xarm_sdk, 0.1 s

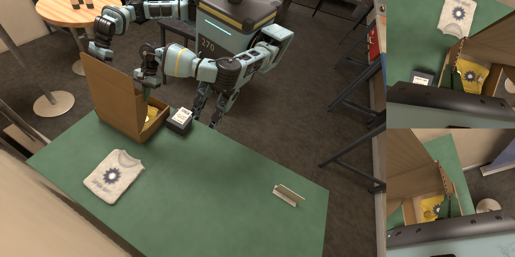R 632 -281 291, 51 11 -85, 20 -98 -1, 3. L 556 7 286, 34 11 -93, 33 -94 1, 3. Base. Camera 856 548 900, -46 -36 -81, -72 69 10
right.set_servo_cartesian([632.3, -281.2, 291.3, -179.5, -31.5, 11.4])
right.set_gripper_position(22)
left.set_servo_cartesian([556.2, 6.8, 285.8, 179.6, -21.1, 19.6])
left.set_gripper_position(21)
base.move(0.0, 0.0, 0.0)

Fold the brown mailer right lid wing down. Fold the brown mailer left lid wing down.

right.set_servo_cartesian([621.4, -281.1, 286.0, -178.1, -34.7, 5.5])
right.set_gripper_position(25)
left.set_servo_cartesian([547.0, -0.4, 282.1, 179.0, -24.4, 25.0])
left.set_gripper_position(25)
base.move(-0.1, -0.1, 0.0)
